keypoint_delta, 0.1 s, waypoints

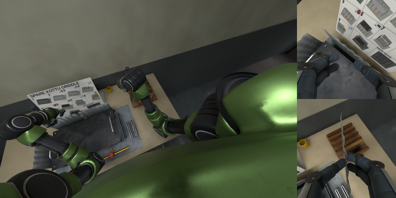R -107 515 379, 9 86 50, 100 -8 -5, 0, tips 0 -8 144, 12 7 146, -12 6 146. L -555 587 186, -40 90 17, 53 8 84, 30, tips 0 24 145, 12 -23 147, -12 -22 147. Base. Camera 845, 0 88 48, 100 0 0

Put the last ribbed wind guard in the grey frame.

R450518412467502495476502505t500524487i500479488m500477487 L500500500501499500501499500t500500500i500500500m500500501 B500499500
